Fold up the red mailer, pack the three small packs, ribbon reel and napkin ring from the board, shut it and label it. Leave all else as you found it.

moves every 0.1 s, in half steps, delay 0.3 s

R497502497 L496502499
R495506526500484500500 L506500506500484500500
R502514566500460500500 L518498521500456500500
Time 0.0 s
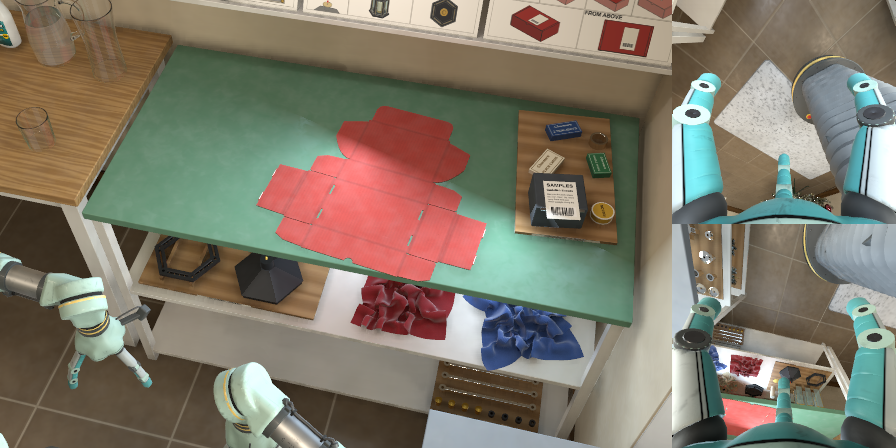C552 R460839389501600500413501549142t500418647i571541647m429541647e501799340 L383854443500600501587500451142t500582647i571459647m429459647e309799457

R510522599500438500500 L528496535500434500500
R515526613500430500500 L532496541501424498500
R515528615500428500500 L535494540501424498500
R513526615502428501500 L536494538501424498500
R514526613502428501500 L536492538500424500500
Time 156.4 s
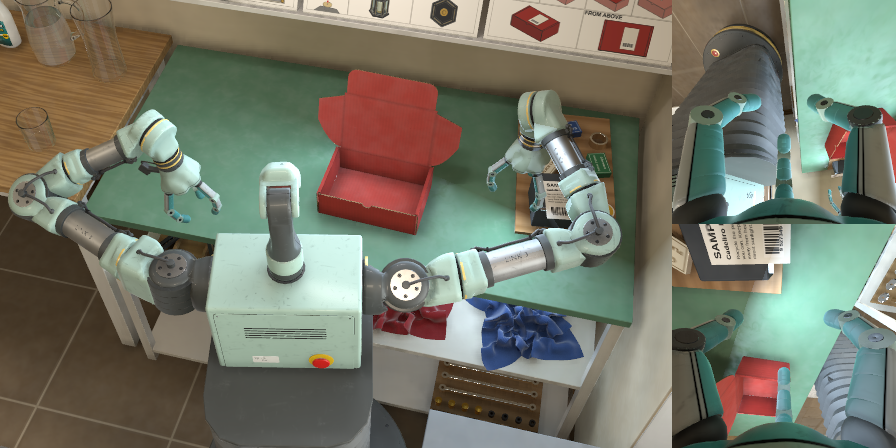C552 R596844544499600500442500419100t500442646i550529647m450529646e615808480 L417846534526597499487505599060t500538647i533481646m467481646e340816512

R521498465500508500500 B500500516
R519498471500506500500 B500500514
R516496474500506500500 B500500512
R512496479 B499500510
R508496484 B499500507
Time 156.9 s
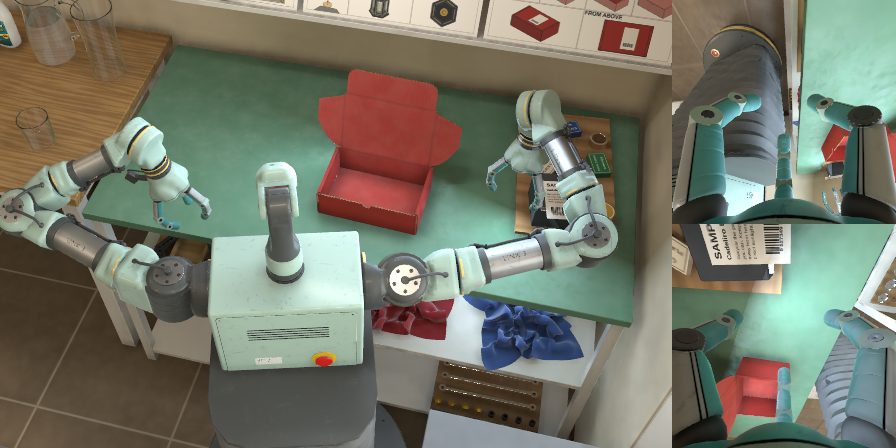C552 R596844544500600500441500419100t500442646i550529647m450529646e615812482 L411846530526597501480505598060t500538647i533481646m467481646e336816504

R506498489500502500500 B500500504
hold
R501498498
hold
hold
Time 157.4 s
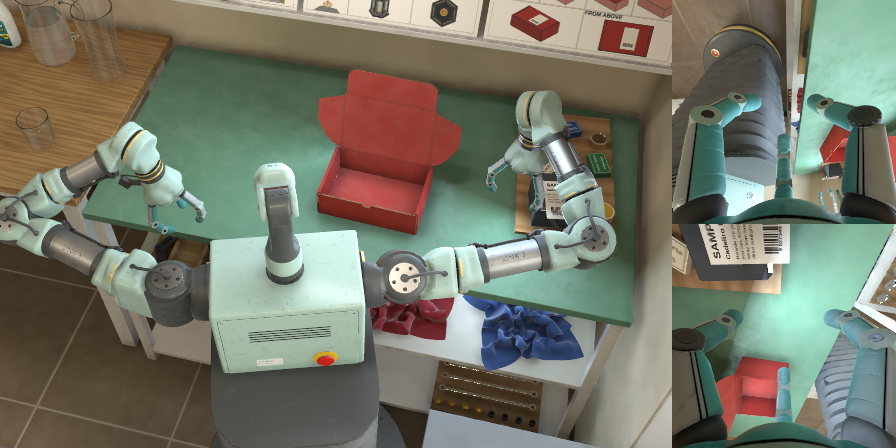C552 R596844544500600500442500419100t500442646i550529647m450529646e615814482 L409846528526597502478504597060t500538647i533481646m467481646e335816501

hold
R503508533507500498500
R508520568515500495500
R511530595521500495500
R510530599523500493500
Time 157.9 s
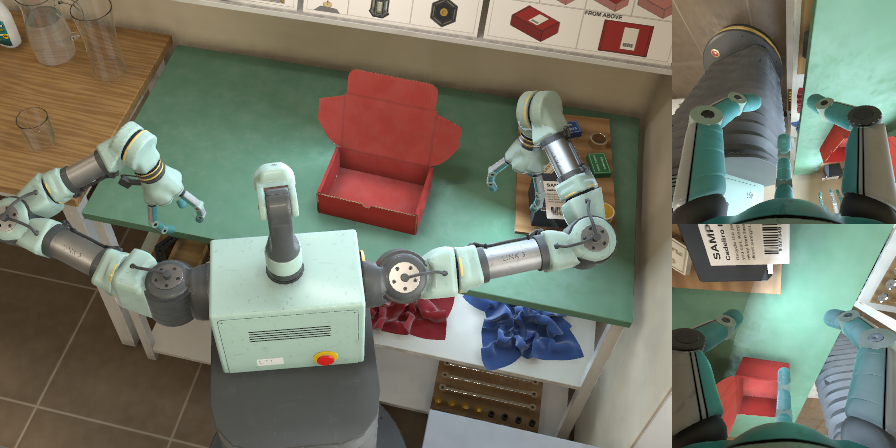C552 R596844544500600500441500419100t500442646i550529647m450529646e615813483 L409846528526597501478504597060t500538647i533481646m467481646e335816501

R510530599523500493500
R510526592522500493500
R507516564516500497500
R502506530509500499500
hold
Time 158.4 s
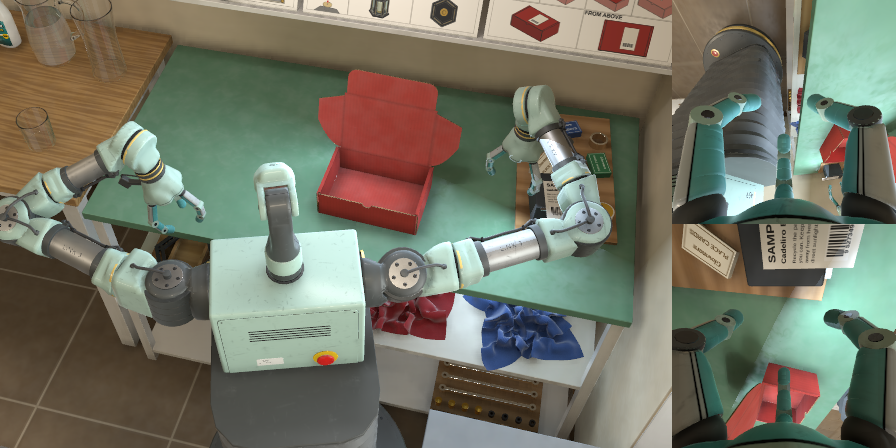C552 R599851566505599515442515420100t500442646i550529647m450529646e613811492 L410846528526597501478504597060t500538647i533481646m467481646e335816501

hold
hold
R501496496
R502496494 B500500501
R505496491500502500500 B500500503
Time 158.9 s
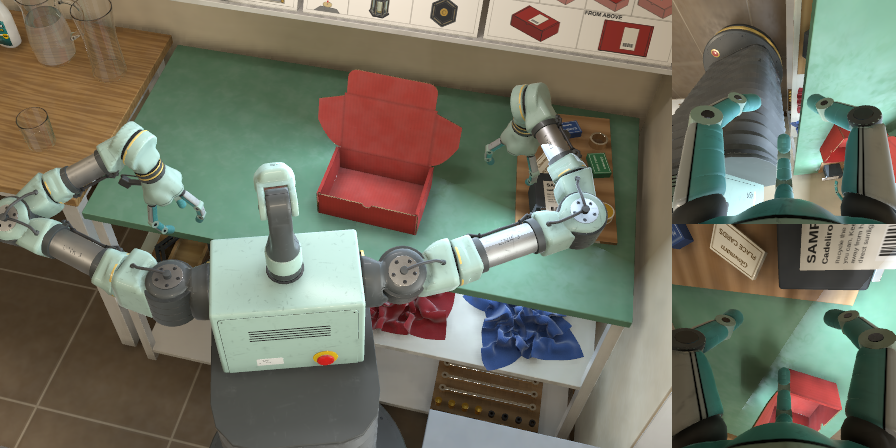C552 R600853572505598520442519421100t500442646i550529647m450529646e612811493 L410846528526597501478504597060t500538647i533481646m467481646e335816501

R508496488 B500500505
R512498483500504500500 B500500508
R515498480500504500500 B500500510
R519496475501506498500 B500500512
R523496470501506498500 B500500513
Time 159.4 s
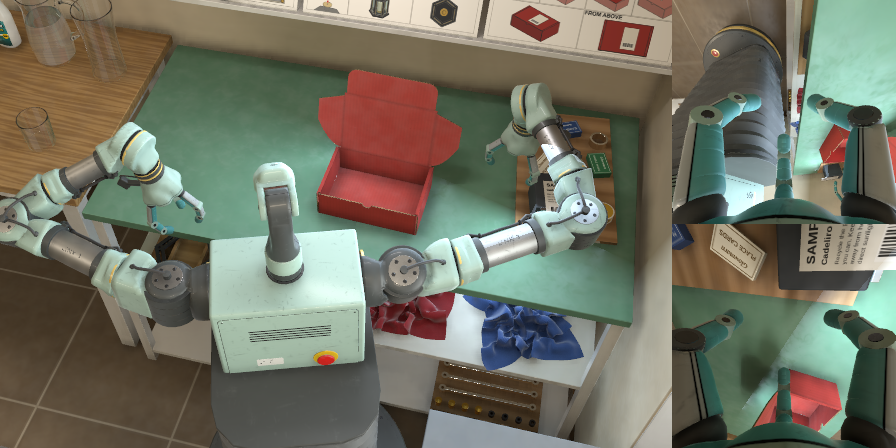C552 R600853572505598520442519421100t500442646i550529647m450529646e612811493 L409846528526597502477504597060t500538647i533481646m467481646e335816499

R526496467500506500500 B500500515
R530496464500508500500 B500500517
R533496461500508500500 B499500519
R536496458500510500500 B499500520
R538496452500510500500 B500500521
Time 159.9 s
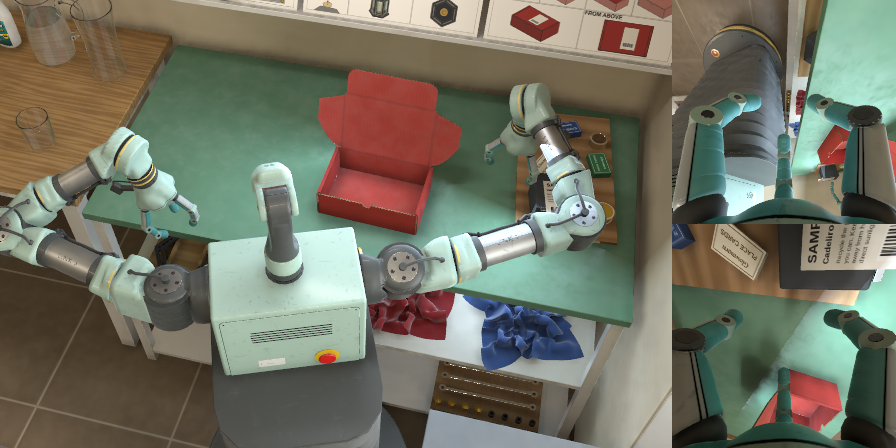C552 R600853572505598520442520421100t500442646i550529647m450529646e612814494 L405846525526597503472504596060t500538647i533481646m467481646e332816492

R541498451500510500500 B500500522
R542498451500510500500 B500500523
R543498449500510500500 B500500524
R544496448498512499500e505526461 B500500524
R544496448498512499500 B499500525
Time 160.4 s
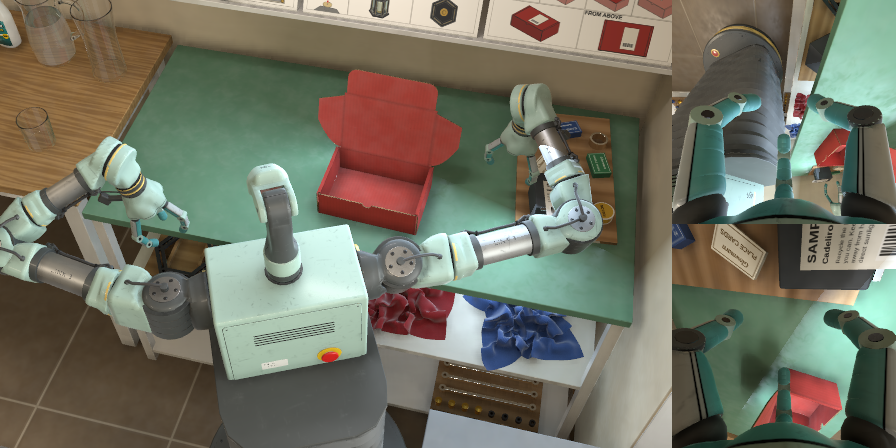C552 R600853572505598520442520421100t500442646i550529647m450529646e611819495 L400846519525597505465505593060t500538647i533481646m467481646e330816480

R544496448500512500500 B499500525
R544498446500512500500 B500500525
R544498448501512498500 B500500524
R541498449499510497500 B500500524
R541496451500510500500 B499500523
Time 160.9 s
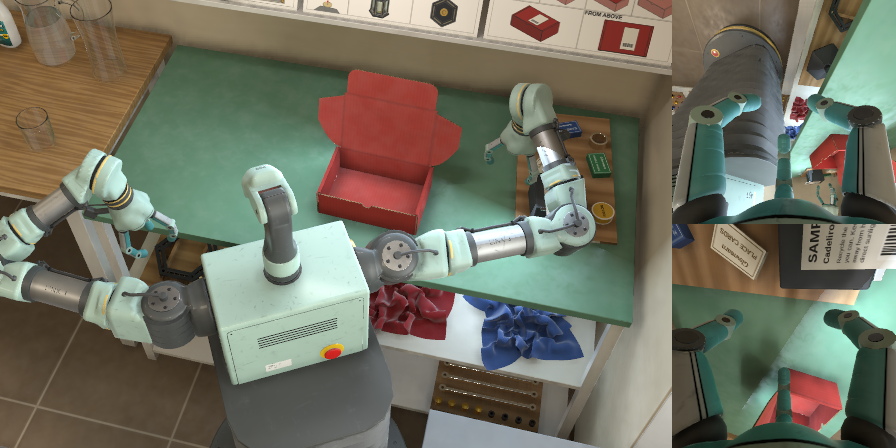C552 R600853572505598520442520421100t500442646i550529647m450529646e609824497 L394846512525597507457504590060t500538647i533481646m467481646e328816467

R541496451500510500500 B499500522
R540496453500510500500e504514463 B500500521
R537498456500510500500 B500500520
R532498463500508500500 B500500518
R530496464500508500500 B500500517
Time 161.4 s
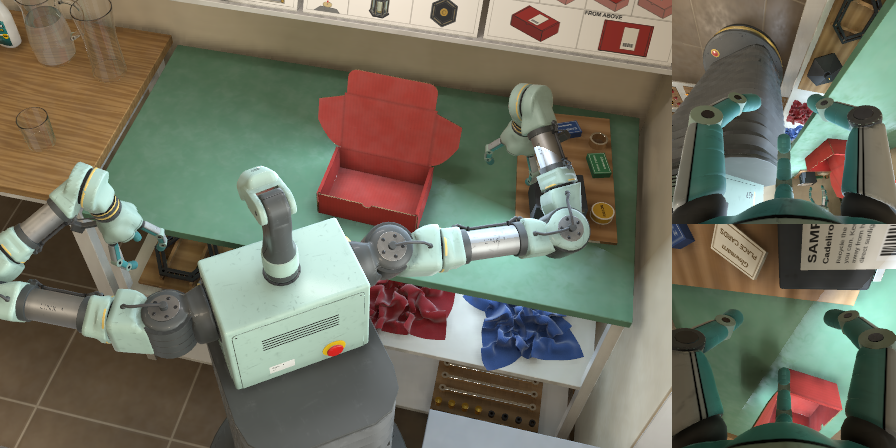C552 R600853572506598521442520421100t500442646i550529647m450529646e607827498 L390846505524597509449504586060t500538647i533481646m467481646e327816455

R527496465498508499500 B500500515
R526496469 B499500514
R522498474500506500500 B500500512
R519498477 B500500509
R512498483500504500500 B500500507
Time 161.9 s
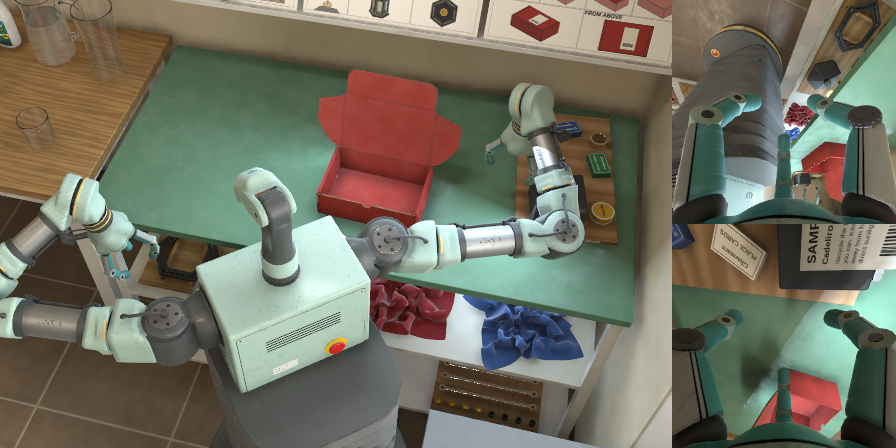C552 R600853572506598520442519421100t500442646i550529647m450529646e606829499 L386846500523597511444505583060t500538647i533481646m467481646e327816446

R508496488 B500500505
R505496491 B500500503
hold
hold
hold
